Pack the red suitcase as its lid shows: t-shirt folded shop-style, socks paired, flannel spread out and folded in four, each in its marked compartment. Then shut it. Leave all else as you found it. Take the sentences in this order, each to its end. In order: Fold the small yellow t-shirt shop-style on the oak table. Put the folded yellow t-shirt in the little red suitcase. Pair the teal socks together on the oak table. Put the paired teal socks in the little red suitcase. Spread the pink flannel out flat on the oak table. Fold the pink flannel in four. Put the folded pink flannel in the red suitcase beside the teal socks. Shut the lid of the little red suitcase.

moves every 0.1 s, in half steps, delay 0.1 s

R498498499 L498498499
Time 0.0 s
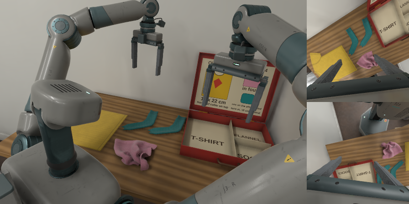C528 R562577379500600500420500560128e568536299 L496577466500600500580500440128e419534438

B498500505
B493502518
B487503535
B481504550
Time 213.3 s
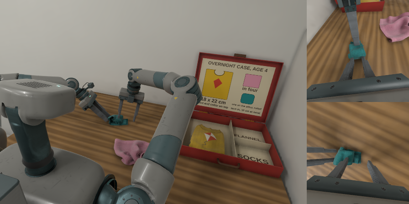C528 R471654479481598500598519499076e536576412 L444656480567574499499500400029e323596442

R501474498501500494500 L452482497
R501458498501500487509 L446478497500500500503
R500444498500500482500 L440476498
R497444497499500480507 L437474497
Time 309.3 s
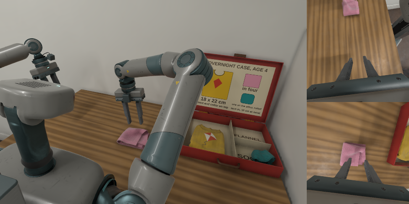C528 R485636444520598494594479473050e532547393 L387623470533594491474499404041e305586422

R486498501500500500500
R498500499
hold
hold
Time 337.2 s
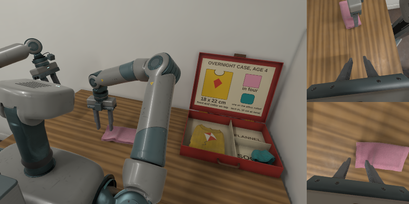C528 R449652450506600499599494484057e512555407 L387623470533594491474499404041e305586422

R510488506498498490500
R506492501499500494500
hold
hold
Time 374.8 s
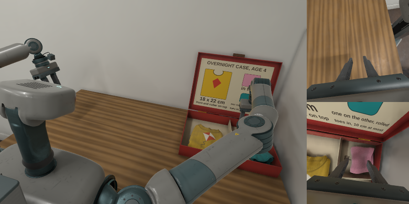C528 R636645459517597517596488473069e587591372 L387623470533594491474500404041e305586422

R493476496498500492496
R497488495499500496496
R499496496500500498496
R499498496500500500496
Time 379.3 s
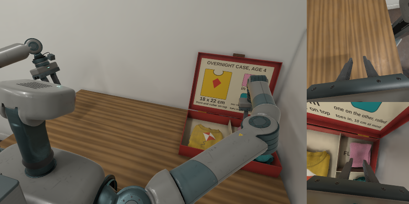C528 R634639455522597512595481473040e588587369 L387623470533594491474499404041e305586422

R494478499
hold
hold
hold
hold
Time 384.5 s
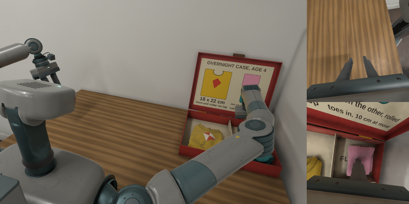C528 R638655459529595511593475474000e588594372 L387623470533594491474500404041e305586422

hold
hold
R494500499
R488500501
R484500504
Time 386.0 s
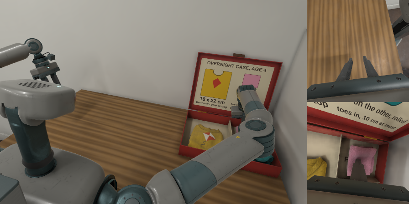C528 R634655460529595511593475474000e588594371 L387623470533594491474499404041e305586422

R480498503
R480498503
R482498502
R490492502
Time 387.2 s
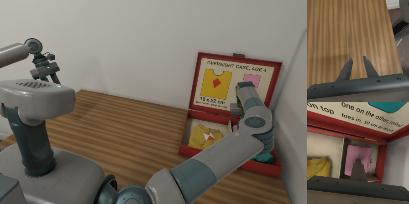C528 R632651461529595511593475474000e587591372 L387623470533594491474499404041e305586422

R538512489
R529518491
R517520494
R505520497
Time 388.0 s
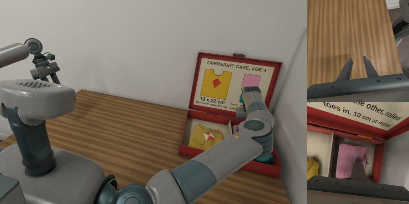C528 R640657459529595511593475474000e588595372 L387623470533594491474500404041e305586422

hold
R505500497500500498500
R511500495
R515500494499500496500
R517500494499500496500
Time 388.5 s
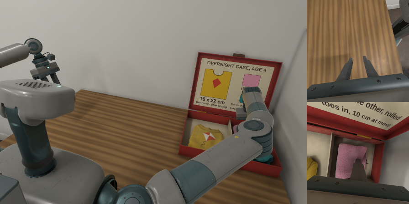C528 R641657459530595511593474474000e588595372 L387623470533594491474499404041e305586422

R517500492499500496500
R518500491499500496500
R518500491499500496500
R517500494499500496500
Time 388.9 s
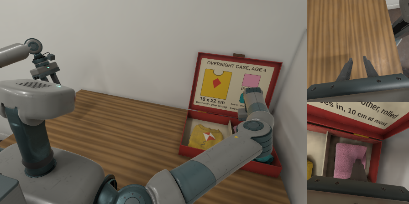C528 R644657458532594510592471474000e588596373 L387623470533594491474499404041e305586422

R517498494501500496500
R517498494501500496500
R517498492499500496500
R515500494499500496500
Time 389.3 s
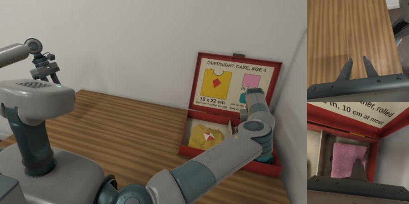C528 R647657457534593510592469474000e588596372 L387623470533594491474499404041e305586422

R511500495499500496500
hold
hold
hold
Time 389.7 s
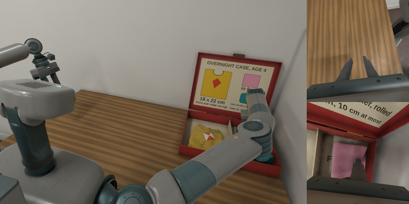C528 R648657457535593510591468474000e588596373 L387623470533594491474499404041e305586422

R498488499504498501510
R498476499511498503514
R494464499516498506500
R491460498516498506507
R487456497516498506500
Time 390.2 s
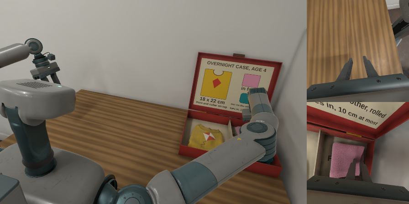C528 R648654457534593515592471474014e590595369 L387623470533594490473499404041e305586422

R480452495516498506506
R473450490518498506500
R468448487518498506507e516480449
R465448484516498504500
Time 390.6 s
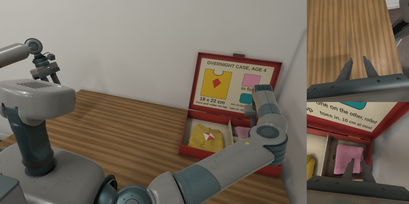C528 R645645456530592525593477472034e594592358 L387623470533594490474499404041e305586422

R461448483516496506507
R458450481516496506500
R458450481516498506507
R460452479516498506500
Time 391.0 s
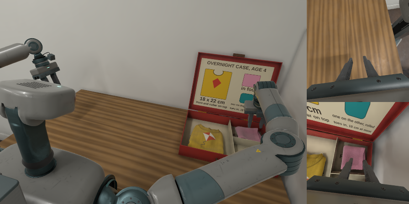C528 R639637454527590534594482472041e596590350 L387623470533594490474499404041e305586422

R458454479516498506507
R459458477516496506500
R459458477516498506506
R461462475514498507500
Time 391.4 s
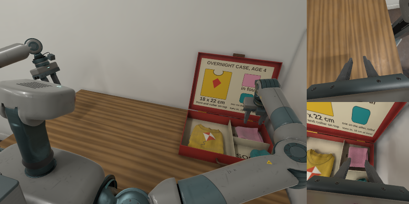C528 R632629450524587543595488472055e598591340 L387623470533594490474499404041e305586422

R459464475516498506507
R461470477516496506500
R466474478516496506507
R468476479516496506500
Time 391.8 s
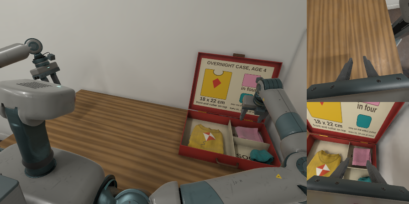C528 R625624446520583551596494472068e600593331 L387623470533594490474499404041e305586422

R471480482514498507500
R480486486
R490492492505500503500
hold
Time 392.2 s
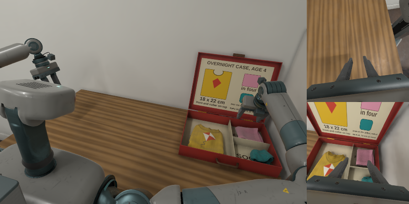C528 R620620443516579559596500473075e601597324 L387623470533594491474499404041e305586422

hold
hold
hold
B500501500
B500510500
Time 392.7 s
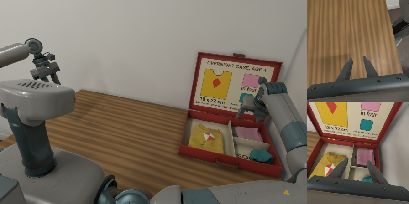C528 R620620443516579559596501473075e601597324 L387623470533594491474499404041e305586422

B500525500
B500539499
B500544499
B500538500
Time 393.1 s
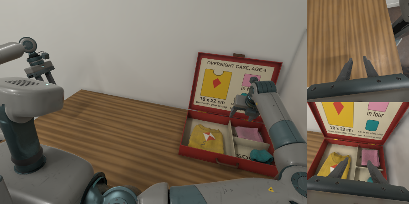C528 R606620447516579559596501473075e588597328 L374623474533594490473500404041e291586426

B500523500
R511506495
hold
hold
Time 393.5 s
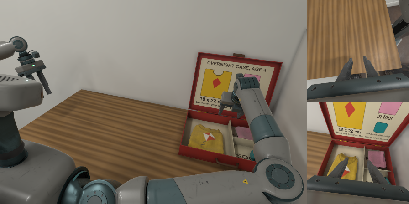C528 R601620448517579559596500473075e582597329 L368623475533594490473499404041e285586428

hold
hold
hold
hold
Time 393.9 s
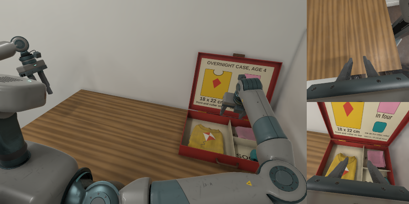C528 R601620448516579559596501473075e582597329 L368623475533594490473499404041e286586428

hold
hold
hold
hold
R504488501501494489497
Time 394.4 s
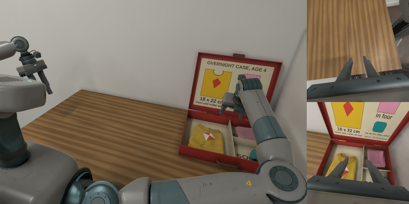C528 R601620448516579559596501473075e582597329 L369623475533594490473499404041e286586428

R511480501503488479496
R517470504504484472500
R517466504503484470500
R520462507505484470500
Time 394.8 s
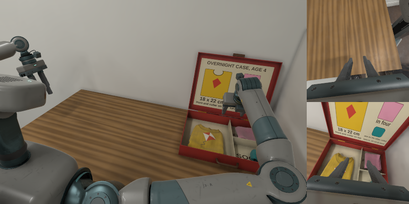C528 R604617449521576561597490479071e582597328 L369623475533594490473499404041e286586428

R521460509505484470495
R523458511505484470500
R523456511505484470500
R522454513505482470500
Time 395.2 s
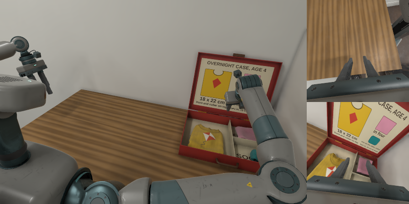C528 R608610450528570566595473488066e582597328 L369623475533594490473499404041e286586428

R522452515505482470496
R521450518503484470500
R519450520504484468500
R518450522505484470500
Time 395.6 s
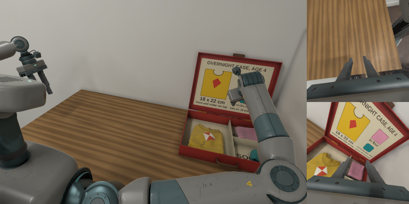C528 R612601454534562571589454498062e582595329 L369623475533594491473499404041e286586428

R516450523505484470496e496484509
R513448526505484470500
R509446527505484470500
R505446530505484470500
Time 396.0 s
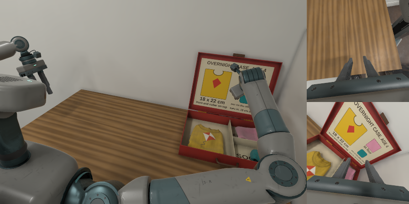C528 R615594458537555575580440505058e581593330 L369623475533594491473500404041e286586428

R502446533505484470496
R498446535505484470500
R495446538504482468497
R494446541504482468500
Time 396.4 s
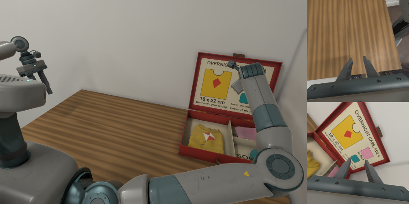C528 R615584465538545581565425511051e580591334 L369623475533594491473499404041e286586428

R494448541505484470500
R492448541505484470500
R490450542505484470496
R494454541505484470500
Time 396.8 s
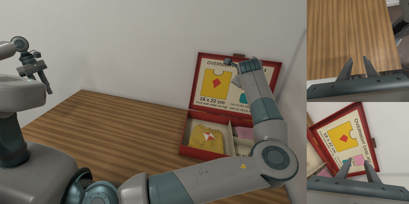C528 R614576472537537585551415515047e580589338 L369623475533594491473499404041e286586428

R496458542505484470500e491482529
R498460542505482470500
R499462539505482470496
R501468537505482470500
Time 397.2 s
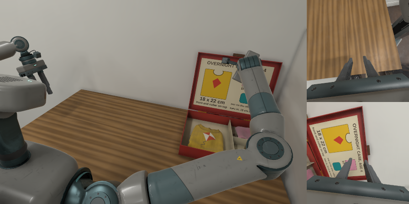C528 R613569480534528590533407517043e578586342 L369623475533594491473499404041e286586428

R507472535505484470500
R509474535505484470500
R509478537503484470500
R509482535503488479500
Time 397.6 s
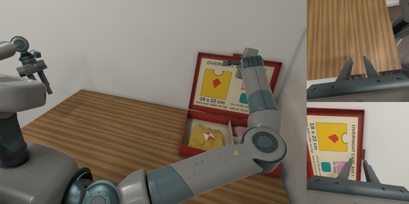C528 R615564487528520594511402517043e577586349 L369623475533594491473500404041e286586428

R508484533503494487497
R505484530502498493500
R506488525
R502490518
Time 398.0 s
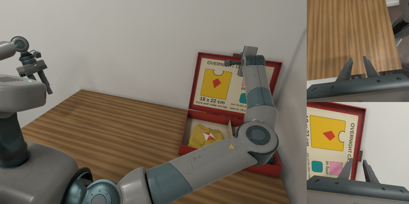C528 R616562493526517595505402517040e576585353 L369623475533594491473500404041e286586428

hold
hold
hold
hold
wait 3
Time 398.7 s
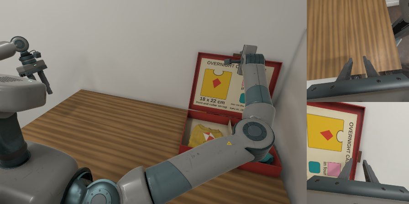C528 R617561494526517595505401517040e575585356 L369623475533594490473499404041e286586428

hold
R497496497
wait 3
R499498521
R500498543
R504502559
R510504559500500500500
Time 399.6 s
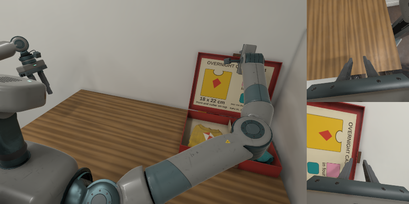C528 R617561499526517595504402517040e572584363 L369623475533594491473500404041e286586428

R512506549
R511504538
R508502525
R504500517500500500490
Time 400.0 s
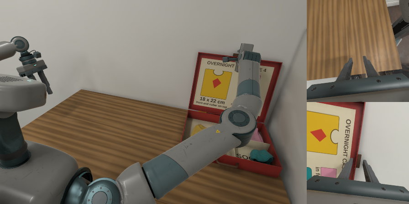C528 R619563507526518595505402517040e569584371 L369623475533594490473499404041e286586428

R502500508
hold
hold
hold
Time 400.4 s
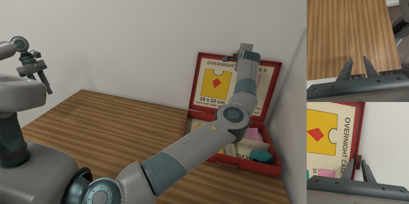C528 R620563510526518595505402517030e567584375 L369623475533594490473499404041e286586428

R497498497502500500496
R497498497
R499498496500500500496
R499498496
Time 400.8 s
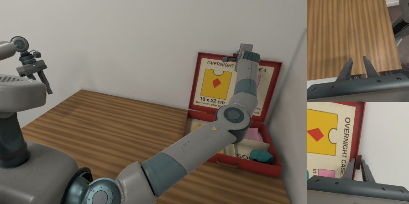C528 R619563510526517595505401516026e567585375 L369623475533594490473499404041e286586428

R499500496500500500496
hold
R500502498500500500496
hold
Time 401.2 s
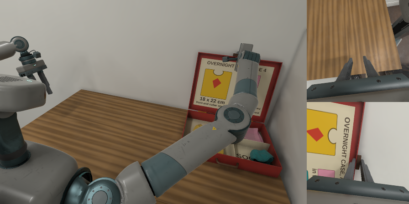C528 R619563510526517595504401516020e567585375 L369623475533594491473500404041e286586428

hold
hold
R497498486
R494494475
R488490458
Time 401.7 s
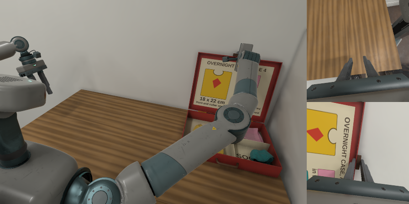C528 R619563509526517595504401516020e567585375 L369623475533594490473499404041e286586428

R485490446e524490438
R482490434e527492427
R480490429
R478494421
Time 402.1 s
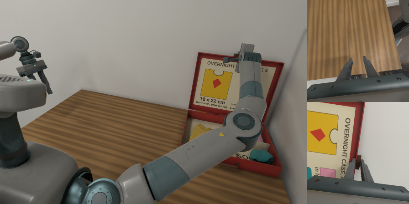C528 R617561502526516595504401516021e572584364 L369623475533594490473499404041e286586428

R478496419
R476500417498500500506
R476504417
R477508423
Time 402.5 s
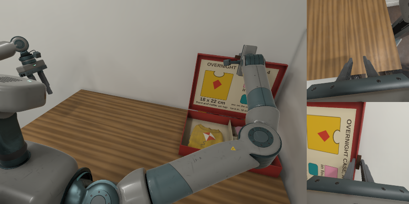C528 R613561486526516595504401516022e578586345 L369623475533594490473499404041e286586428

R478510429498500500506
R483512438
R486512450
R490510467
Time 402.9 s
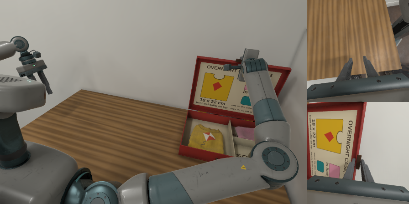C528 R610562475527516595504401516022e580590337 L369623475533594490473499404041e286586428

R494506485
hold
hold
hold
